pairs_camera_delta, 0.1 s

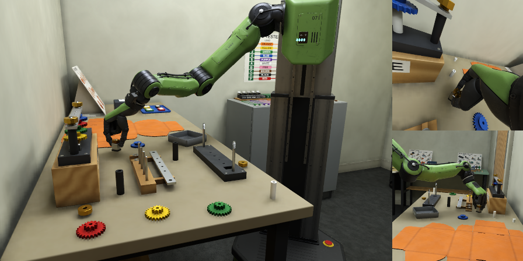R -262 40 942, -3 98 20, -95 -9 30, 9, tips 14 31 124, 16 65 125, 6 44 65, -10 41 57. Base. Camera 312, 0 -97 -24

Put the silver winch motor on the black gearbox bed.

position x=+19 y=-26 z=-5 rotation rx=+0.6 ry=+1.4 rz=+0.6 grip=-9 thumb thumb_x=+2 thumb_y=+13 thumb_z=-4 index index_x=+2 index_y=-13 index_z=-4 middle middle_x=+0 middle_y=+0 middle_z=-2 ring ring_x=+0 ring_y=+0 ring_z=-1 | base forward=+0 left=+0 turn_left=+0.0
